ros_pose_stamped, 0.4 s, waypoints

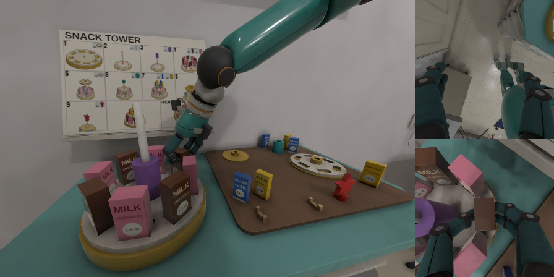R 511 -186 102, 47 16 -87, 32 -95 0, 25, tips 0 -21 145, 12 21 146, -12 21 146. L 312 325 322, 0 0 -100, 0 -100 0, 126, tips 0 75 145, 12 -74 147, -12 -74 147. Base. Head -35 18. Camera 184 -53 264, 78 -54 -31, -57 -82 0
right_pose: {position: {x: 0.5107, y: -0.1862, z: 0.1018}, orientation: {x: -0.954, y: -0.156, z: -0.252, w: 0.043}}
right_gripper: {position: 0.0249}
right_thumb: {thumb_x: 0.0000, thumb_y: -0.0209, thumb_z: 0.1449}
right_index: {index_x: 0.0115, index_y: 0.0209, index_z: 0.1464}
right_middle: {middle_x: -0.0115, middle_y: 0.0213, middle_z: 0.1458}
left_pose: {position: {x: 0.3119, y: 0.3252, z: 0.3221}, orientation: {x: 1.000, y: 0.001, z: 0.001, w: 0.001}}
left_gripper: {position: 0.1261}
left_thumb: {thumb_x: 0.0000, thumb_y: 0.0751, thumb_z: 0.1454}
left_index: {index_x: 0.0115, index_y: -0.0741, index_z: 0.1465}
left_middle: {middle_x: -0.0115, middle_y: -0.0741, middle_z: 0.1465}
base: {forward: 0.0000, left: 0.0000, turn_left: 0.000}
head: {pan: -0.607, tilt: 0.314}

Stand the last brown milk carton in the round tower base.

right_pose: {position: {x: 0.5107, y: -0.1862, z: 0.1018}, orientation: {x: -0.954, y: -0.156, z: -0.251, w: 0.043}}
right_gripper: {position: 0.0376}
right_thumb: {thumb_x: 0.0000, thumb_y: -0.0273, thumb_z: 0.1454}
right_index: {index_x: 0.0115, index_y: 0.0270, index_z: 0.1468}
right_middle: {middle_x: -0.0115, middle_y: 0.0264, middle_z: 0.1463}
left_pose: {position: {x: 0.3120, y: 0.3253, z: 0.3223}, orientation: {x: 1.000, y: 0.001, z: 0.001, w: 0.001}}
base: {forward: -0.0001, left: 0.0000, turn_left: 0.000}
head: {pan: -0.605, tilt: 0.314}
